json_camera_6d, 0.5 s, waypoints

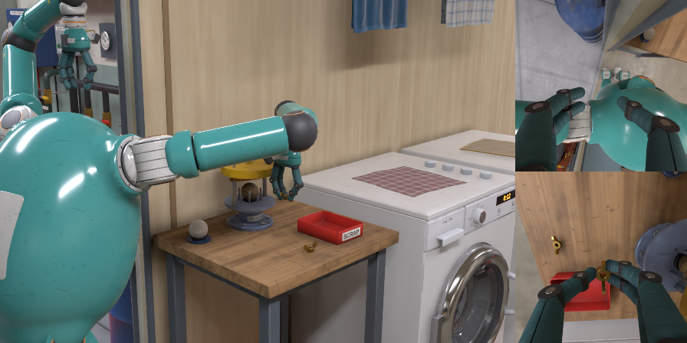R 83 67 1826, 0 96 27, -68 -20 71, 11, tips 0 -14 145, 12 12 145, -12 15 146. L -477 -233 1722, 0 97 26, 82 14 -55, 46, tips 0 32 145, 12 -31 147, -12 -31 147. Base. Camera 672, 0 -97 -26
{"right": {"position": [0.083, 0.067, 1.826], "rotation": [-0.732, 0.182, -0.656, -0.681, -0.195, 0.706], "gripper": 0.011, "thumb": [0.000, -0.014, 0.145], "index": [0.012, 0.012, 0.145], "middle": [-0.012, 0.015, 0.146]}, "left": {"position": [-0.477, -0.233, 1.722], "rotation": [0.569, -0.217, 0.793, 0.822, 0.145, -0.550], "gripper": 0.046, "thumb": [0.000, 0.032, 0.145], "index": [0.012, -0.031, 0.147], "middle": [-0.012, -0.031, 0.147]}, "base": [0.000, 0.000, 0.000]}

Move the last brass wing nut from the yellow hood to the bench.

{"right": {"position": [0.089, 0.171, 1.838], "rotation": [-0.737, 0.178, -0.652, -0.676, -0.209, 0.706], "gripper": 0.000, "thumb": [0.000, -0.005, 0.142], "index": [0.012, 0.007, 0.145], "middle": [-0.012, 0.006, 0.143]}, "left": {"position": [-0.477, -0.233, 1.722], "rotation": [0.570, -0.217, 0.792, 0.821, 0.145, -0.552], "gripper": 0.046, "thumb": [0.000, 0.032, 0.146], "index": [0.012, -0.031, 0.147], "middle": [-0.012, -0.031, 0.147]}, "base": [0.000, 0.000, 0.000]}
